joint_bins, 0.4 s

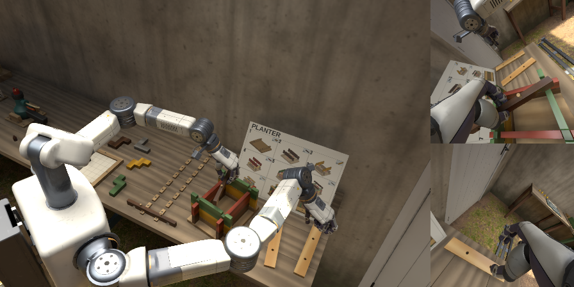R joints 89 27 -85 46 49 -89 84, 748 -363 995, 0 0 -100, 41 -91 0, 54, tips 15 12 124, 24 81 125, 6 81 125, -10 40 66, -22 39 59. L joints 97 23 -91 85 91 -56 8, 599 -32 1036, 0 1 -100, -56 83 1, 8, tips 14 -34 124, 24 -57 126, 6 -58 125, -10 -43 56, -22 -42 51. Torso joints 677. Base. Camera -14 -735 1994, 47 60 -64, 80 -60 2

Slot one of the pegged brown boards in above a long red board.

128 128 128 128 128 128 128 143 128 128 128 128 128 128 128 128 128 128 128 128 128 128 128 114 93 142 82 158 116 51 0 128 128 128 128 128 128 128 128 128 128 128 128 128 128 128 128 128 128 128
